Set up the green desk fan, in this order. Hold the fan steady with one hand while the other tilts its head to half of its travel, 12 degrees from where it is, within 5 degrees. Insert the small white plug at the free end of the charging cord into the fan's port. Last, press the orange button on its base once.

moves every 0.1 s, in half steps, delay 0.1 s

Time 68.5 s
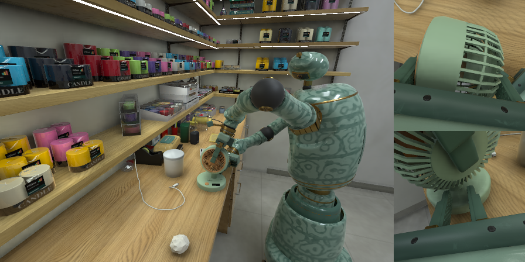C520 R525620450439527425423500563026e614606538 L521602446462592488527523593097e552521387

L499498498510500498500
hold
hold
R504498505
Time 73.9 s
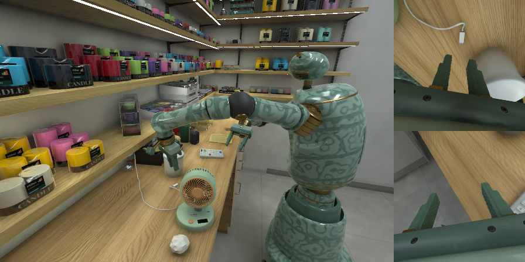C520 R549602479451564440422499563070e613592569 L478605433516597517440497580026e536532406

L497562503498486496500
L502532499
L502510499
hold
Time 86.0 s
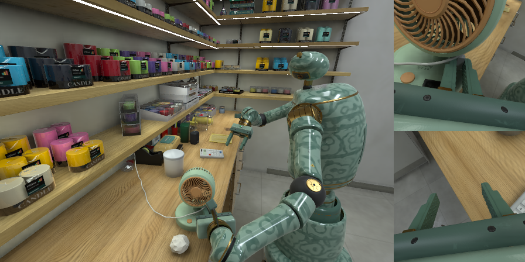C520 R549601479451564440422499563070e613592569 L511619387483524595599501517011e581587368

hold
L501514497
L501518497
L501518497
hold
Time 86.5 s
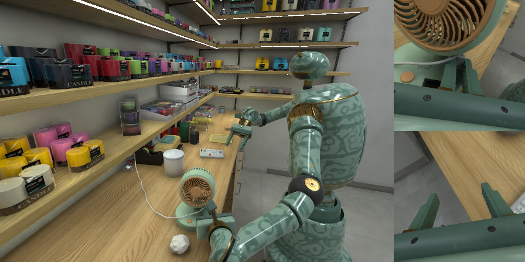C520 R549601479451564440422499563070e613592569 L511620387483524596599500517011e581587368

hold
L499508498
L500504500
L500500500
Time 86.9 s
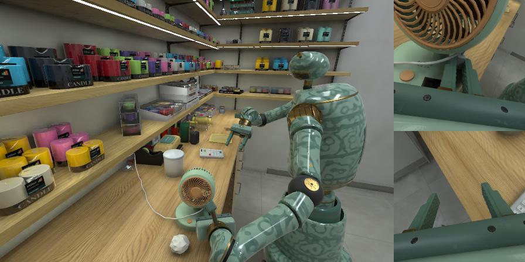C520 R549601479451564440422499563070e613592569 L510620387483524596599500517011e581587368

L500498500
hold
hold
L500498500500500500510
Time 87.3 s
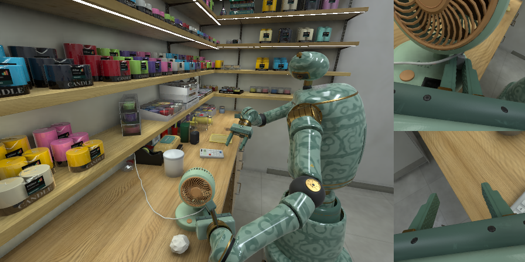C520 R549602479451564440422499563070e613592569 L510620387483526595598500517011e582587367

L500498500500500500508
hold
hold
L502498495
L503492486
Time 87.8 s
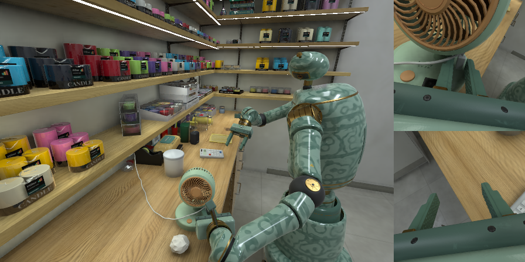C520 R549601479451564440422499563070e613592569 L510620387483526595598500517019e581587367

L505488474497494499500
L503488466493486499500
L501488465490478498496
L496486465488470496500
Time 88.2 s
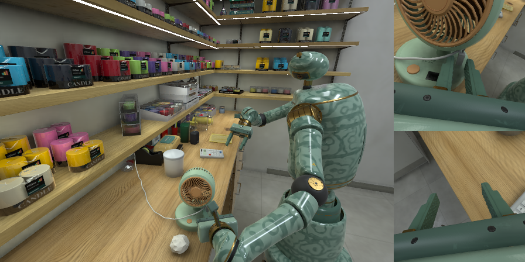C520 R549602479451564440422499563070e613592569 L511619383481527594598500520019e583586366

L485484463485466495492
L469480461482466492500e529508497
L451482471482472492495
L442488490482484492500
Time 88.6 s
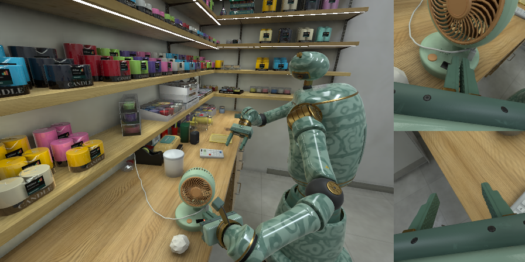C520 R549602479451564440422499563070e613592569 L508615374461539583590499543004e592587364

L445498508487494495500
L454512519491500495500
L468522522495502498500
L483528518
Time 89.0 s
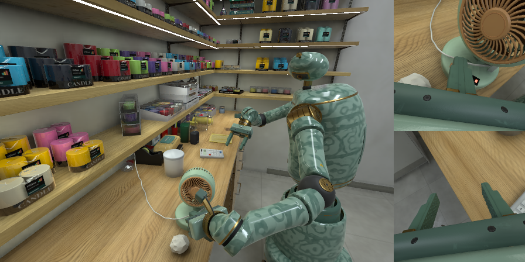C520 R549601479451564440422499563070e613592569 L496615375457549576587499549000e585585365

L496530510
L502528504
L500522500
L502518499
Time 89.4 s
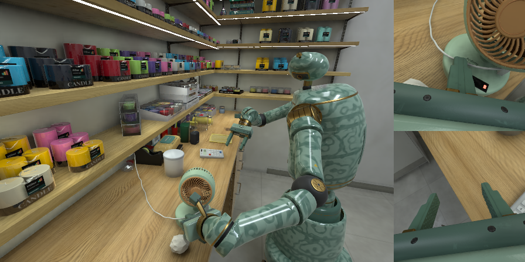C520 R549602479451564440422499563070e613592569 L494621377458550576587500549000e582586366

L502518499
hold
L502504495
L505478491
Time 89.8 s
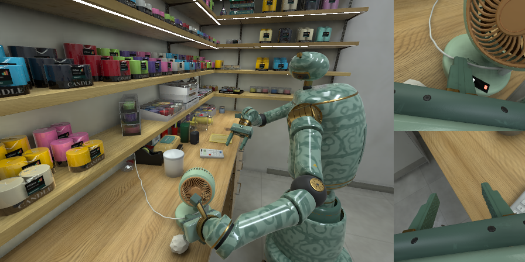C520 R549601479451564440422499563070e613592569 L494621377457548577587501549000e582587367

L505466491
L505472496
hold
hold
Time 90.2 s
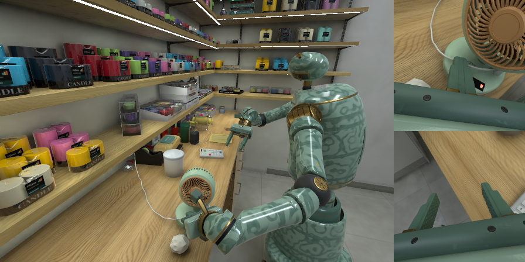C520 R549602479451564440422499563070e613592569 L495617376458550576587500549000e583584365

hold
hold
hold
hold
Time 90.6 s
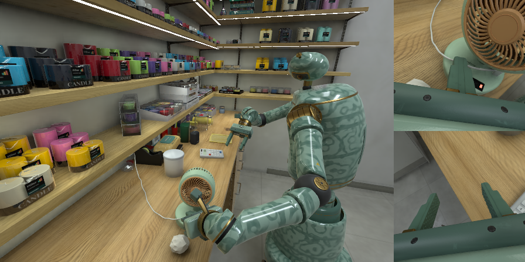C520 R549601479451564440422499563070e613592569 L495616376458550576587500549000e583584365

L505486481
L511474459499500498521
L525466435494496496500
L539468421486494493540
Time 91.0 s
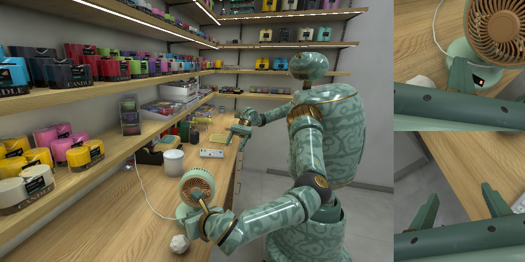C520 R549602479451564440422499563070e613592569 L496614372458550576587500549009e583582364

L550472412483492490533
L553478413479490487521
L546484429482492488500
L535488449485494491500
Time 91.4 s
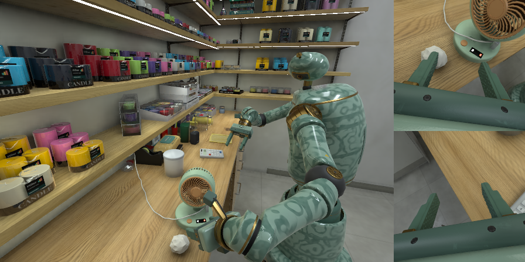C520 R549602479451564440422499563070e613592569 L505608355457561567584500554069e587573360

L519494473
hold
hold
L500498500
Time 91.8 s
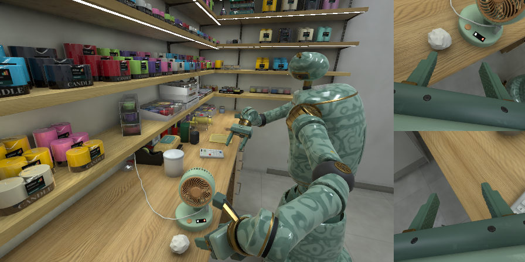C520 R549602479451564440422499563070e613592569 L510607348458567562583500556069e590570358

hold
hold
hold
hold
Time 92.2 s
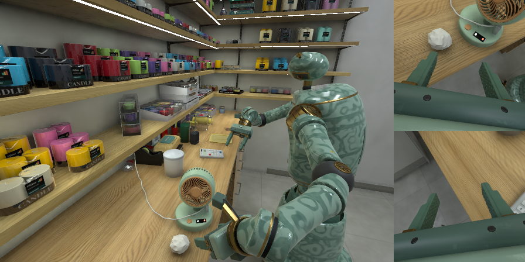C520 R549602479451564440422499563070e613592569 L510606348458567562583500556069e590570358

hold
hold
hold
hold
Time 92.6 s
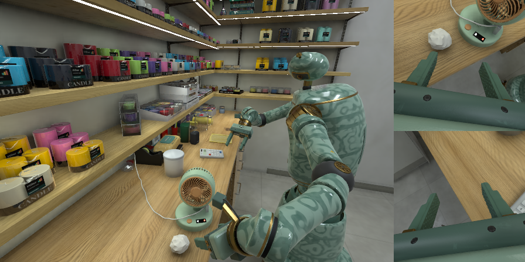C520 R549602479451564440422499563070e613592569 L510606348458567562583500556069e590570358

hold
hold
hold
hold
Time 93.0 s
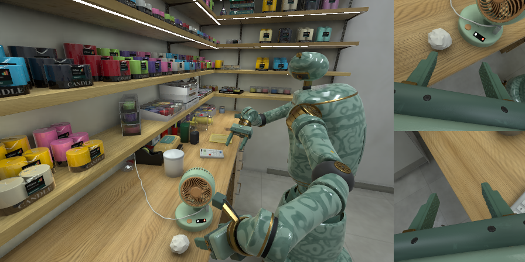C520 R549602479451564440422499563070e613592569 L510606348458567562583500556069e590570358

hold
hold
hold
hold
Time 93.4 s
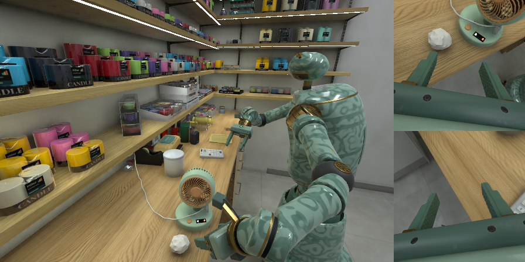C520 R549602479451564440422499563070e613592569 L510606348458567562583500556069e590570358

hold
hold
hold
hold
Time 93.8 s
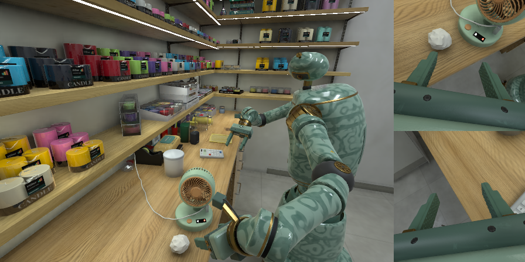C520 R549602479451564440422499563070e613592569 L510606348458567562583500556069e590570358

hold
hold
hold
hold
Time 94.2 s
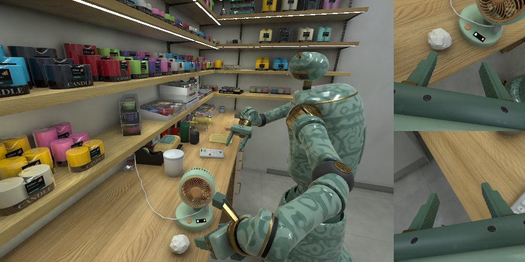C520 R549602479451564440422499563070e613592569 L510606348458567562583500556069e590570358

hold
hold
hold
hold
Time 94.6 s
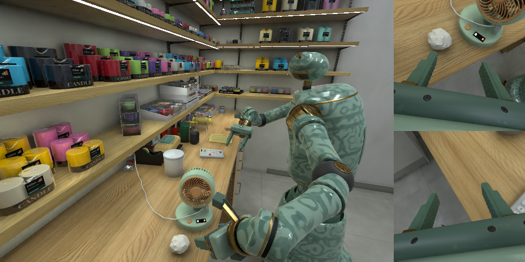C520 R549602479451564440422499563070e613592569 L510606348458567562583500556069e590570358

hold
hold
hold
hold
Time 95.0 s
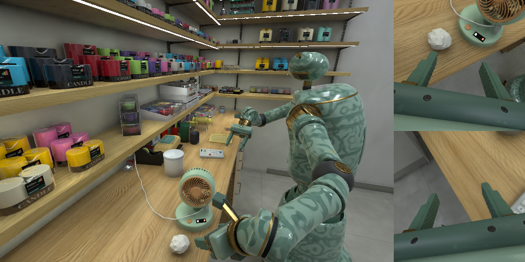C520 R549602479451564440422499563070e613592569 L510606348458567562583500556069e590570358

done
